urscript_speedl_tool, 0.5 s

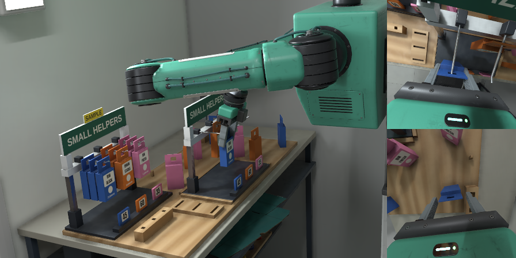R 43 597 2078, -5 99 -13, -93 0 36, 72. L 64 530 1583, -22 97 11, 47 0 88, 56. Base. Camera 724, -2 29 96, 100 8 0

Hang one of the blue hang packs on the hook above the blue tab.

speedl(in_tool([-0.002, -0.001, 0.056, 0.00, 0.01, 0.01]), a=5) # right
rq_move(87) # right
speedl(in_tool([0.109, 0.000, 0.038, 0.01, 0.00, 0.00]), a=5) # left
rq_move(130) # left
set_base([0.000, 0.000, 0.000])
